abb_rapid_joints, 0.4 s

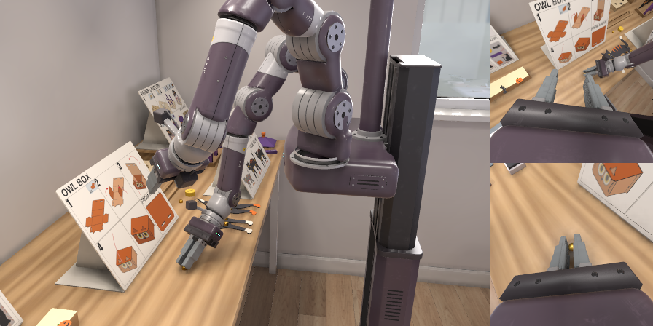R joints -34 57 74 39 150 42 7, 405 136 821, 39 67 -64, 87 -50 0, 14. L joints 53 13 31 111 -116 -55 -149, 371 328 1133, 54 -52 -67, -69 -72 1, 50. Torso joints 845. Base. Camera 52 1136 1478, 17 -93 -33, -98 -18 0
T_ROB_R: MoveAbsJ [-34.2,57.0,74.2,38.8,149.6,41.8,6.7], vmax, fine, tool0;
T_ROB_R: g_MoveTo 13.9;
T_ROB_L: MoveAbsJ [53.0,12.5,31.1,111.2,-116.3,-55.3,-148.9], vmax, fine, tool0;
T_ROB_L: g_MoveTo 49.8;
Set_torso [845.0];
Set_base [0.0,0.0,0.0];

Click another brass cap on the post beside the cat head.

T_ROB_R: MoveAbsJ [-30.8,44.1,81.1,47.0,149.4,43.8,5.2], vmax, fine, tool0;
T_ROB_R: g_MoveTo 0.1;
T_ROB_L: MoveAbsJ [52.9,12.4,31.1,111.3,-116.2,-55.3,-148.9], vmax, fine, tool0;
Set_base [-0.2,0.2,0.0];
